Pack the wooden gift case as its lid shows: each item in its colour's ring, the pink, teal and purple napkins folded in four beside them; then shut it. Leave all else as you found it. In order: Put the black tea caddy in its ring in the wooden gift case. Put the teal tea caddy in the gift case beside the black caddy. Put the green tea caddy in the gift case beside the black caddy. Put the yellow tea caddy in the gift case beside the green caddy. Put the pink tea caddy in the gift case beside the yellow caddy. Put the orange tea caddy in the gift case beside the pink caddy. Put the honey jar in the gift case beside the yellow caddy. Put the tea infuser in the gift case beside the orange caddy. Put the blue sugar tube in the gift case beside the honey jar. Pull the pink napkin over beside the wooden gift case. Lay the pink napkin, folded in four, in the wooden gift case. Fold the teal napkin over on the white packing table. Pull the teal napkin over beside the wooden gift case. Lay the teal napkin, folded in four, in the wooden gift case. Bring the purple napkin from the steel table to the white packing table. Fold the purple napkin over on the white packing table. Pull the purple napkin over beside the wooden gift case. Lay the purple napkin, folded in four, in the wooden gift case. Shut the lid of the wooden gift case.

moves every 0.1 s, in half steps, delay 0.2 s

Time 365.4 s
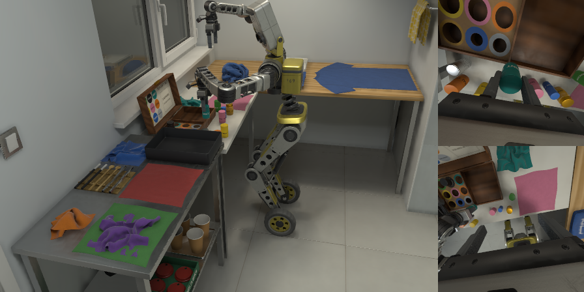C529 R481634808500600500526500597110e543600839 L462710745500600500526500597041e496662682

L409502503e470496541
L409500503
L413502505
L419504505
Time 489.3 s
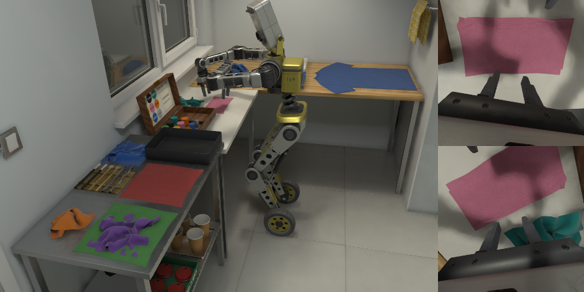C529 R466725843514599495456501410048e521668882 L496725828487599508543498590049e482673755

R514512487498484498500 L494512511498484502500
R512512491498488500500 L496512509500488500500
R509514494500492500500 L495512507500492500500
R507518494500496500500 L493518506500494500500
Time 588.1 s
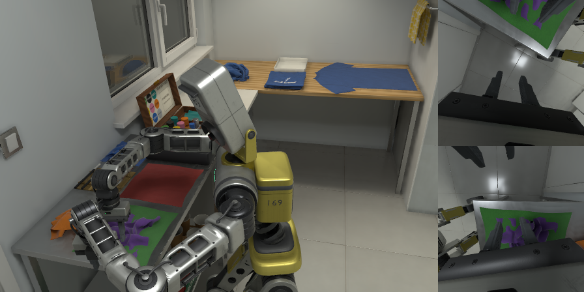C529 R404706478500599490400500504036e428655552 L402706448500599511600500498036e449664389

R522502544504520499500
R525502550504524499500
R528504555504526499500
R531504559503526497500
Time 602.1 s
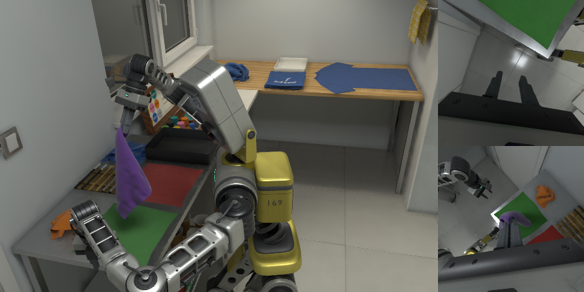C529 R414629514466587464427500568002e448624589 L402706448500599511600500498036e449664389

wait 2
B500500501
B499500505
B498500512
B497500521
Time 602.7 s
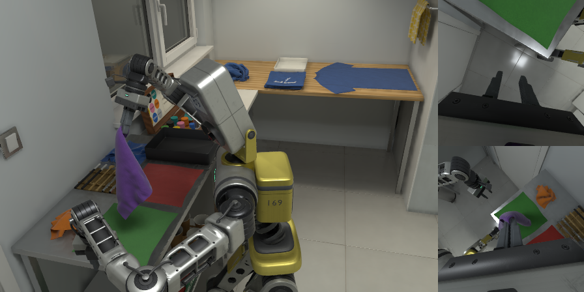C529 R414629513466587463427500568002e448624589 L402706448500599511600500499036e450664389

B497500529
B496500535
L502500498 B494500542
B493500549
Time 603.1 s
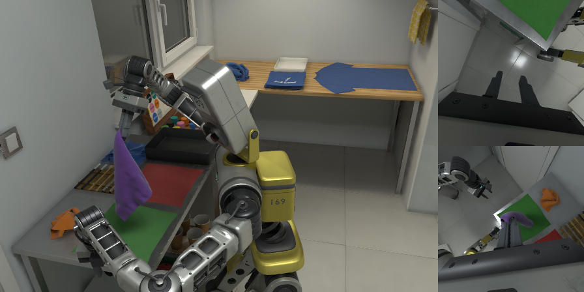C529 R415629505469587461421500562002e442624583 L408706439500599511600500507036e461664384

R502500498 B493499555
B493499560
B492499565
B491500570
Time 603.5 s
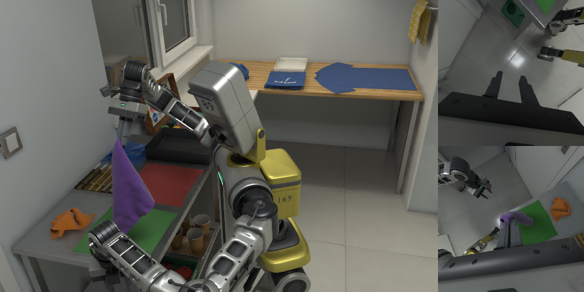C529 R418629488476587456412500548002e432624570 L423706422498599510597500523036e484664377

B490500574
B490499577
B490499579
L500500500 B490499580
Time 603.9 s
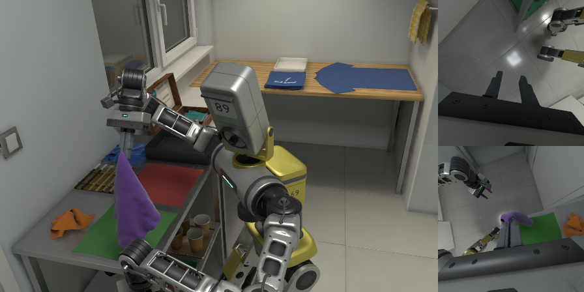C529 R427629467487587452404500527002e422624550 L447706404495599510589500545036e516664374

B489499581
B489499582
B490500581
B490500579
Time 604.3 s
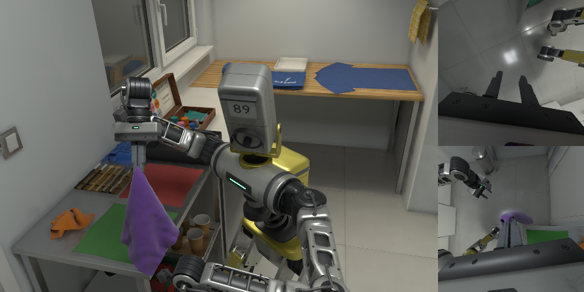C529 R443629447499587450400500502002e417624526 L478706391493599508575500566036e552664379

B490499577
B490499574
B491499570
B492500566
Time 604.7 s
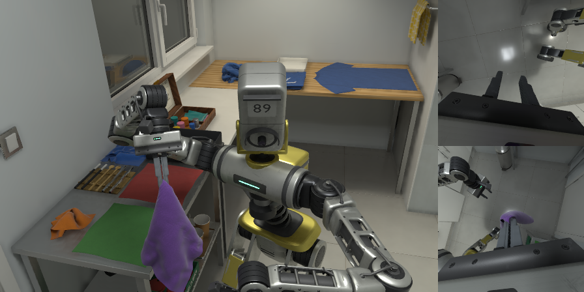C529 R462629433511587452402500478002e418624503 L509706386491599506558500582036e584664392

B492500561
B493500556
B493499550
B494499543
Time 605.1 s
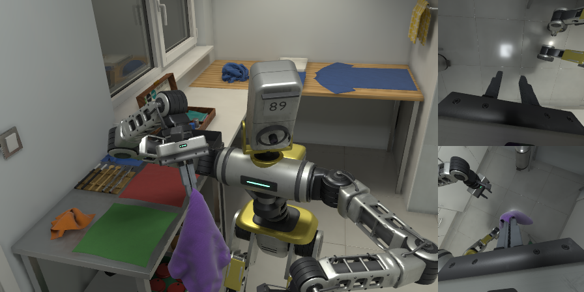C529 R479629424520587455409500460002e422624485 L534706388490599505541500591036e607664408

L498500500 B495500536
B497500529
R500500500 B498500522
R498500500 B498500514
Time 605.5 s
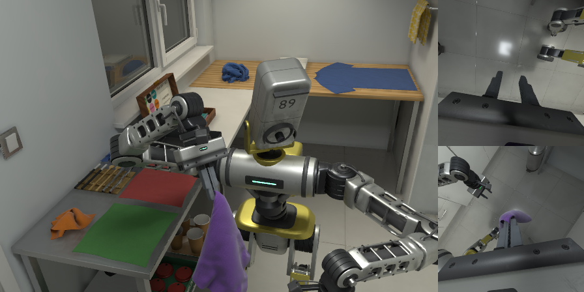C529 R490629421525587457414500449002e426624474 L549706391490599503530500595036e619664420

L498500500 B499500506
B498500501
R498500500 L498500498 B495500500
B490500500
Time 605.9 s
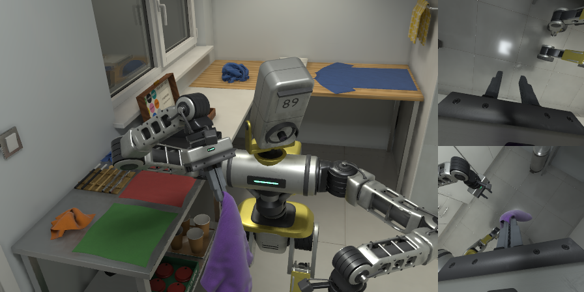C529 R492629420526587458415500447002e428624472 L552706392490599503528500596036e621664422

B485500500
B481500500
B477500500
R500500500 B473500500
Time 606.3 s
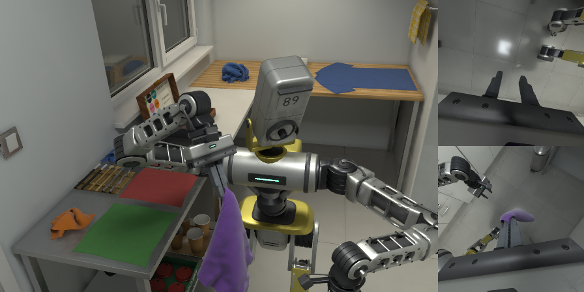C529 R494629426526587458415500447002e429624478 L554706398490599503528500596036e623664428

B469500500
B465500500
B461500500
B457500500
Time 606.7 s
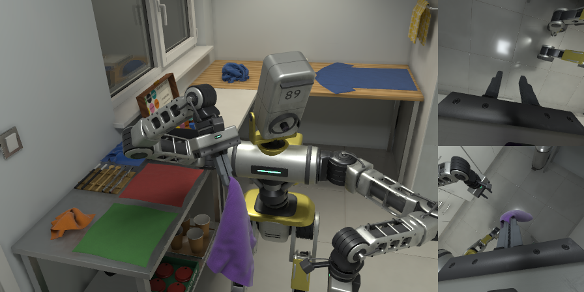C529 R497629439526587458415500447002e433624491 L557706411490599503528500596036e626664441

B453500500
B450500500
B447500500
B444500500
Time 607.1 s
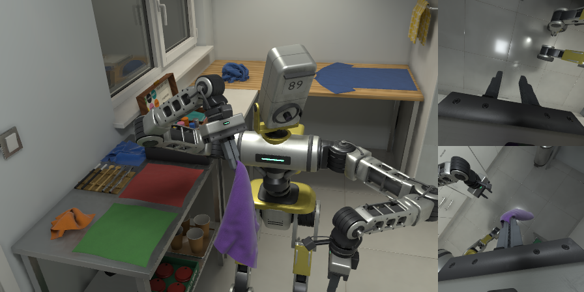C529 R503629459526587458415500447002e438624511 L563706431490599503528500596036e632664461

B442500500
B439500500
B436500500
B434500500
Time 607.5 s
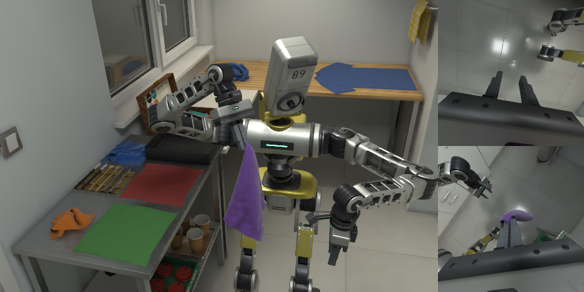C529 R510629484526587458415500447002e445624536 L570706455490599503528500596036e639664486

B433500500
B431500500
B429500500
B428500500
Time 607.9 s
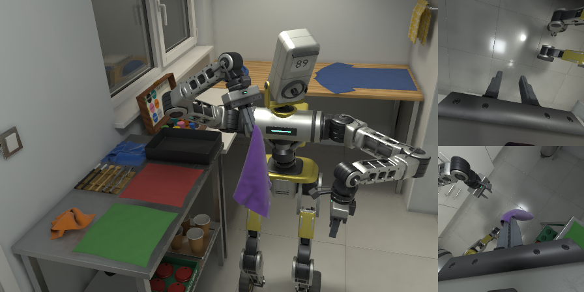C529 R518629513526587458415500447002e453624565 L578706484490599503528500596036e647664515

B427500500
B427500500
B427500500
B426500500
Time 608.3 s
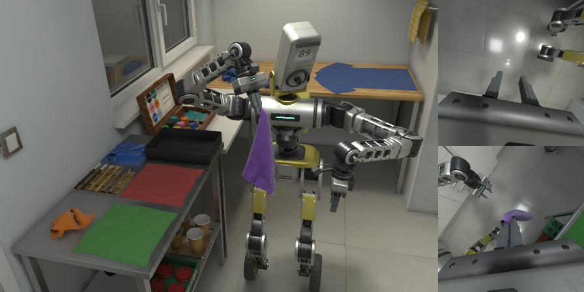C529 R527629544526587458415500447002e462624596 L587706516490599503528500596036e656664546

B426500500
B427500500
B428500500
B429500500
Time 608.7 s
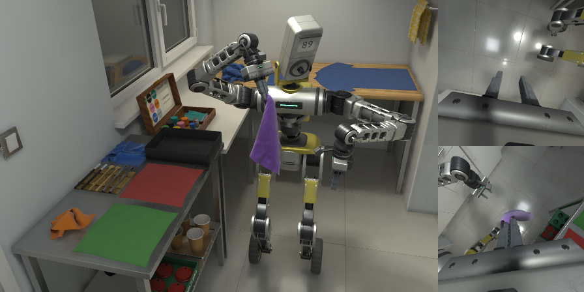C529 R536629576526587458415500447002e471624628 L596706548490599503528500596036e665664578

B430500500
B432500500
B433500500
B435500500
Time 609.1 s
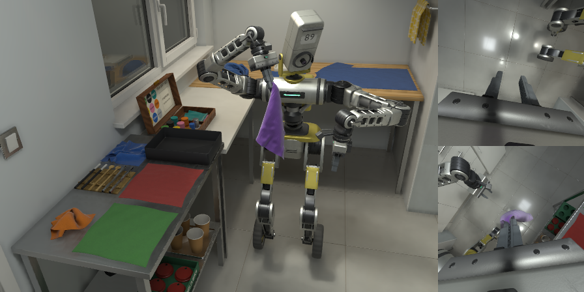C529 R544629606526587458415500447002e479624658 L604706578490599503528500596036e673664608

B438500500
B441500500
B443500500
B445500500
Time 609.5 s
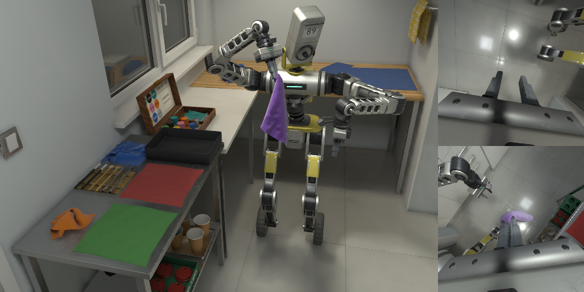C529 R552629633526587458415500447002e487624685 L611706604490599503528500596036e680664635

B449500500
B452500500
B456500500
B459499500
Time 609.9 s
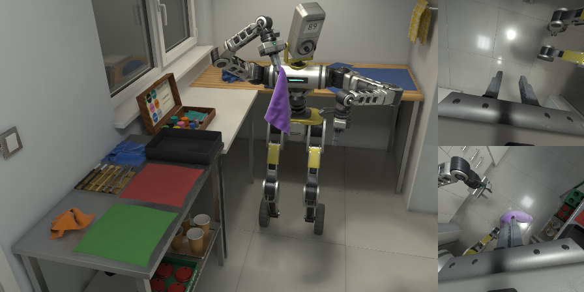C529 R558629655526587458415500447002e493624707 L618706627490599503528500596036e687664657

B463499500
B467500500
B471501500
B475500500
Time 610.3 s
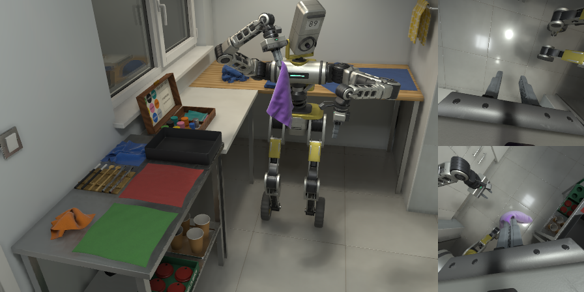C529 R562629672526587458415500447002e497624724 L622706643490599503528500596036e691664673

B480500500
B484500500
B488500500
B492500500
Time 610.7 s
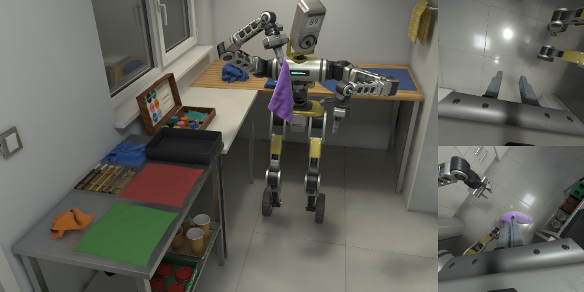C529 R565629681526587458415500447002e500624733 L625706652490599503528500596036e694664682

L500500500
B500500497
B501500492
B500500485
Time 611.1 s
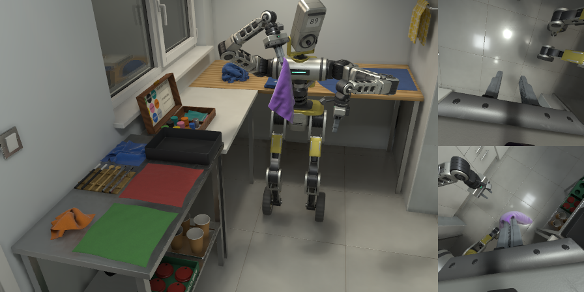C529 R565629683526587458415500447002e500624735 L625706654490599503528500596036e694664684

B499500477
L498500500 B499500470
R498500500 B500500465
B500500459
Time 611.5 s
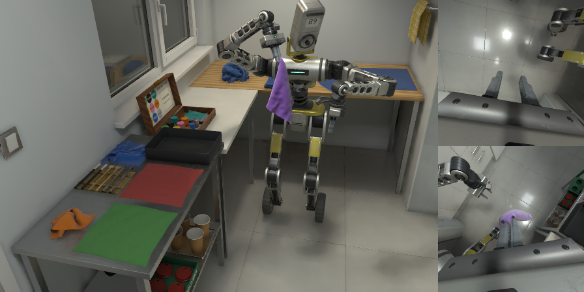C529 R559629686523587456412500453002e498624742 L617706653490599504534500594036e688664678

B500500453
B500500447
B500500442
R498500500 L498500500 B500500438
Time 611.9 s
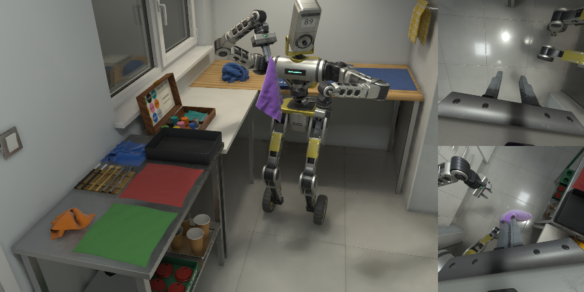C529 R547629693517587453406500466002e494624758 L599706652491599505547500588036e673664667

B500500434
B500500430
B500500426
B500500423
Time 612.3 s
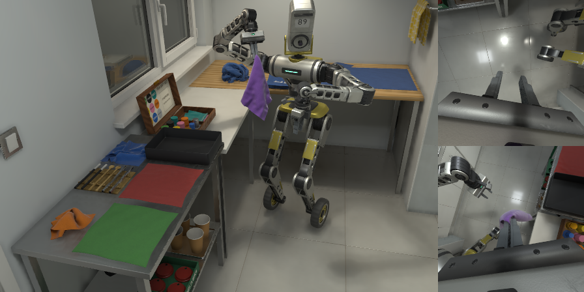C529 R531629707507587451401500486002e493624781 L574706656492599507564500577036e650664656

R500500502500502500500 B500500421
B500500419
B500500418
B500500418
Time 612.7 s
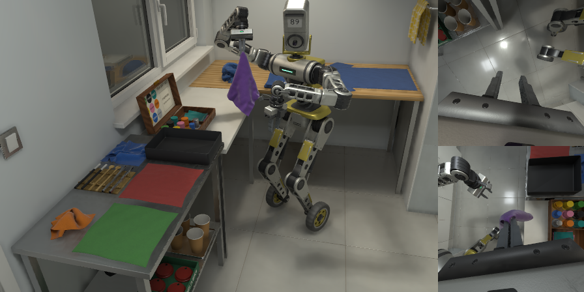C529 R517629727495587450401500511002e498624808 L546706667494599509581500559036e619664649

B500500418
B500500418
B500500418
B500500420
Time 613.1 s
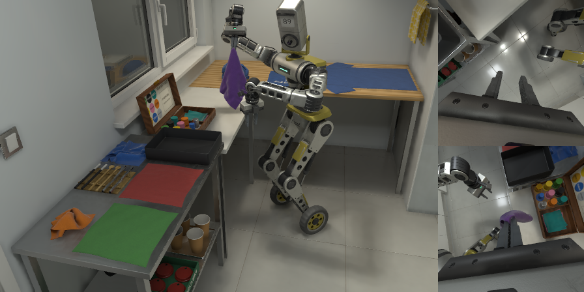C529 R507629751482587453407500536002e510624834 L521706686497599510593500536036e587664649

B500500423
B500500425
B500500428
B500500432
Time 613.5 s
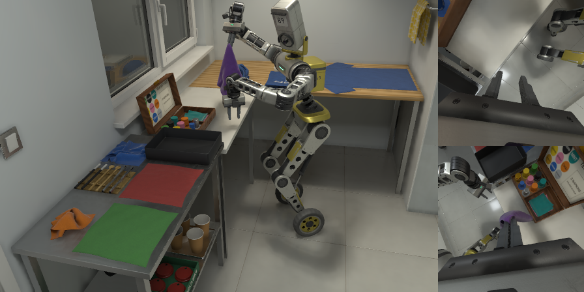C529 R504629775472587459418500557002e527624855 L502706708499599511599500513036e557664657

B500500436
B500500441
B500500446
R500500498 B500500451
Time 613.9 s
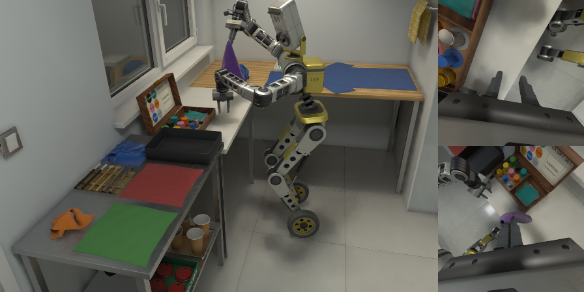C529 R507629795464587466431500572002e544624869 L491706730501599511600500493036e535664669

B500500457
L500500498 B500500463
B500500469
B500500475
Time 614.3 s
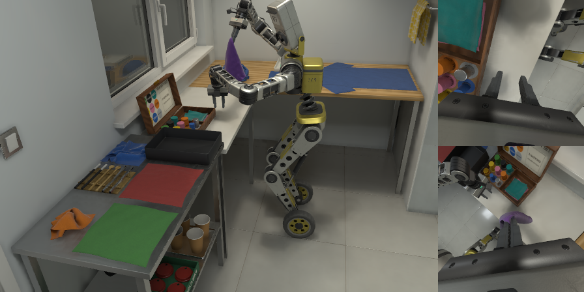C529 R510629808460587471442500581002e558624876 L486706746503599510598500479036e521664680

B500500481
B500500488
R500500498 L502500498 B501500495
B509500500
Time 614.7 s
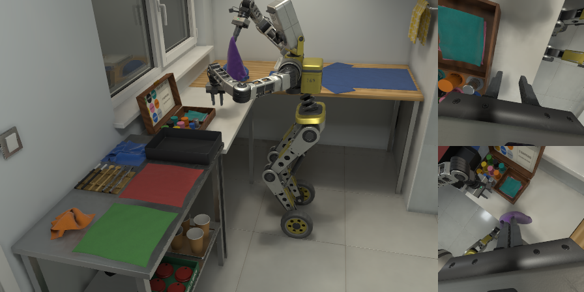C529 R512629814458587473447500585002e564624879 L484706754503599510596500473036e515664685

B523500501
R494502501 B537500500
B546500500
R496500501500498500500 B546500500
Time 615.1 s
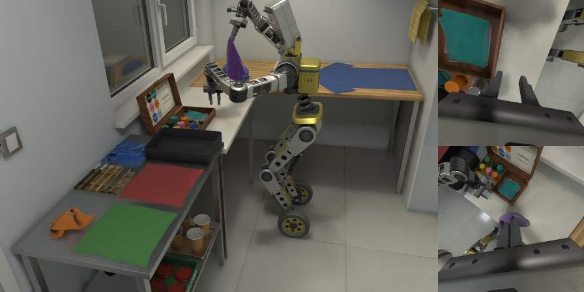C529 R504629816458587474447500585002e555624881 L476706756503599510596500473036e507664687

R500500500 B537500500
B522500500
hold
hold
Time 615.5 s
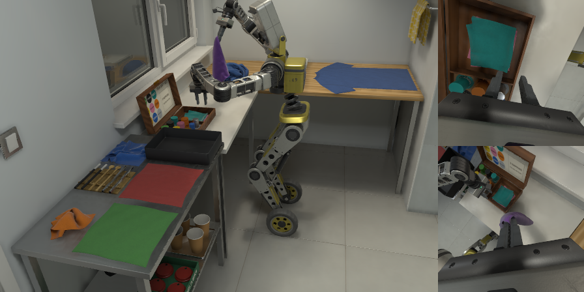C529 R487629820458587473446500584002e539624885 L459707760503599510596499473036e491664691

L502498500
hold
hold
hold
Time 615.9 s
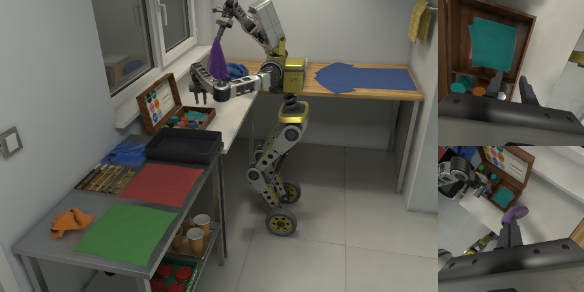C529 R488629820458587473446500584002e540624885 L460706760503599510596500473036e491664691

hold
hold
hold
hold
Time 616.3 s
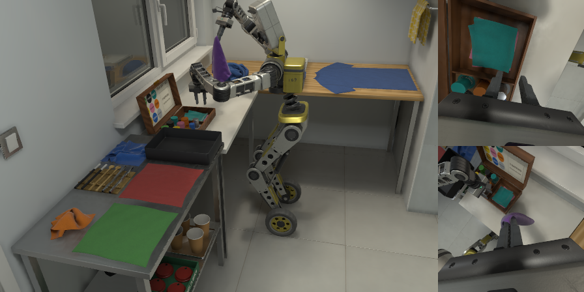C529 R488629820458587473446500584002e540624885 L460706760503599510596500473036e491664691

hold
hold
hold
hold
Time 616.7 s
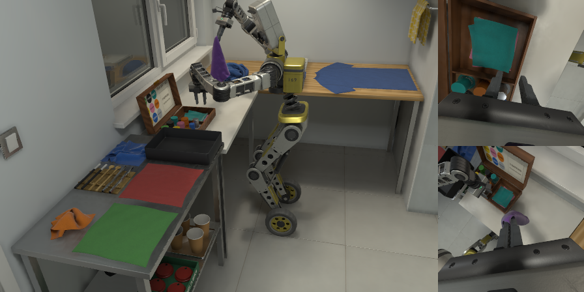C529 R488629820458587473446500584002e540624885 L460706760503599510596500473036e491664691

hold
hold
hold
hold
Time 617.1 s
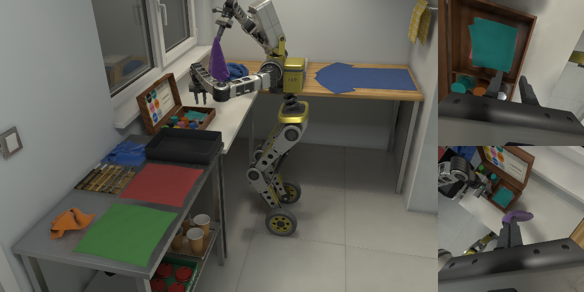C529 R488629820458587473446500584002e540624885 L460706760503599510596500473036e491664691

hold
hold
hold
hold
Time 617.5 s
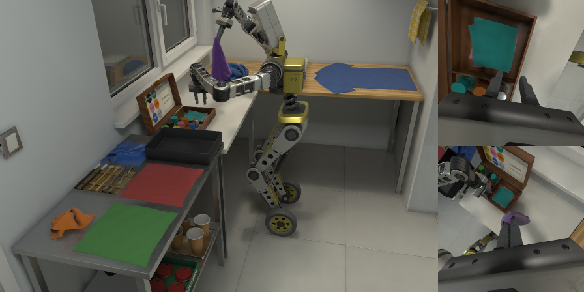C529 R488629820458587473446500584002e540624885 L460706760503599510596500473036e491664691

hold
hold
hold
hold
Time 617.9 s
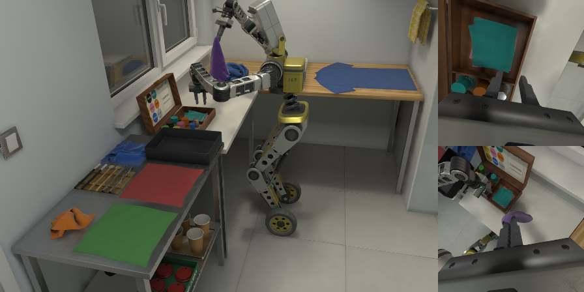C529 R488629820458587473446500584002e540624885 L460706760503599510596500473036e491664691

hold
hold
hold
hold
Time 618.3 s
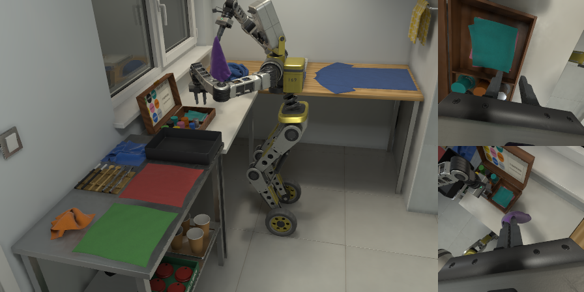C529 R488629820458587473446500584002e540624885 L460706760503599510596500473036e491664691

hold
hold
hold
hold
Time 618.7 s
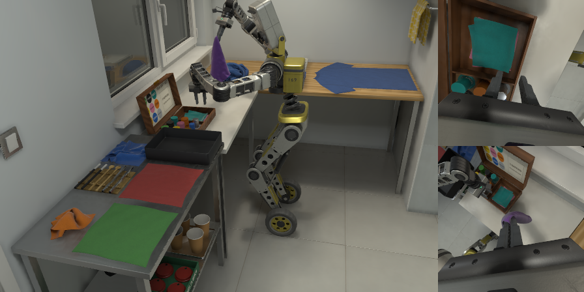C529 R488629820458587473446500584002e540624885 L460706760503599510596500473036e491664691

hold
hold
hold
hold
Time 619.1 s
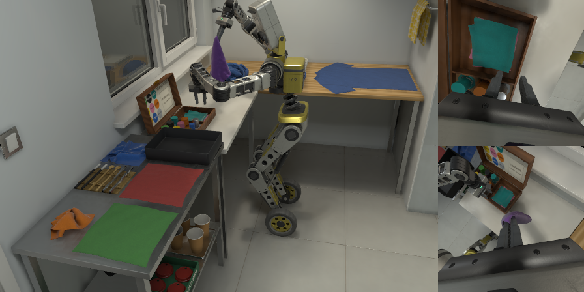C529 R488629820458587473446500584002e540624885 L460706760503599510596500473036e491664691

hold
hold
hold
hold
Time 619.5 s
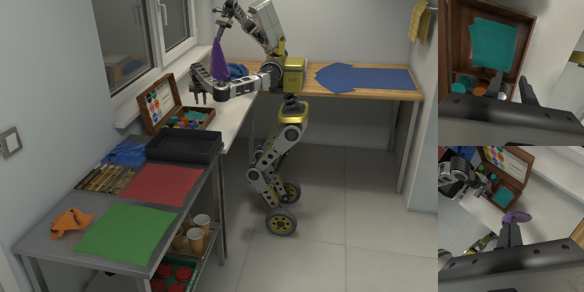C529 R488629820458587473446500584002e540624885 L460706760503599510596500473036e491664691

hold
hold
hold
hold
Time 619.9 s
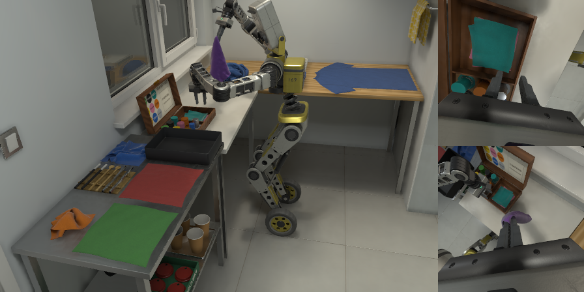C529 R488629820458587473446500584002e540624885 L460706760503599510596500473036e491664691

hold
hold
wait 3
R506502509
R514504519500502500500
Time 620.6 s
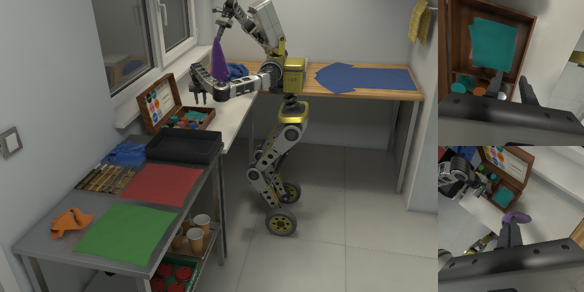C529 R488629820458587473446500584002e540624885 L460706760503599510596500473036e491664691

R528508533500506500500
R538512545502506498500
R547516557502506498500
R553520566502508498500
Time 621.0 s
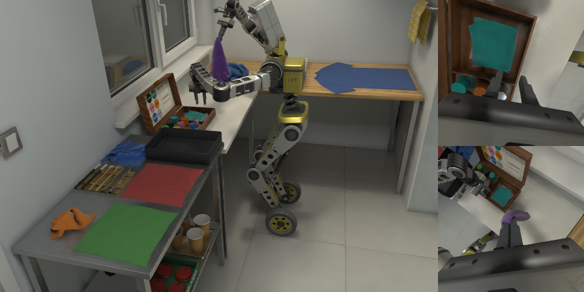C529 R492630826457587474448500586002e544627891 L460706760503599510596500473036e491664691

R559522573501510496500
R562522577501510496500e570532548
R564524576501510496500e575534543
R563524574501510496500e574538537
